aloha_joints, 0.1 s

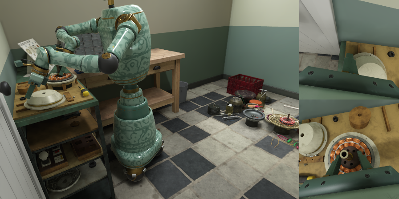R joints 91 28 -102 127 72 -100 -55, 453 -58 929, 56 11 -82, 18 -98 0, 51. L joints 61 43 -54 97 67 -87 -113, 621 254 921, 57 -3 -82, -5 -100 0, 0. Torso joints 309. Base. Camera 502 1223 1237, -43 -80 -42, -87 49 -5
[1.060, 0.753, -0.950, 1.699, 1.173, -1.523, -1.968, 0.00, 1.597, 0.495, -1.774, 2.209, 1.253, -1.737, -0.964, 0.46, 0.309, 0.000, 0.000, 0.000]

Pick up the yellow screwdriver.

[1.060, 0.753, -0.950, 1.699, 1.173, -1.523, -1.968, 0.00, 1.603, 0.492, -1.771, 2.213, 1.262, -1.744, -0.958, 0.46, 0.309, 0.000, 0.000, 0.000]
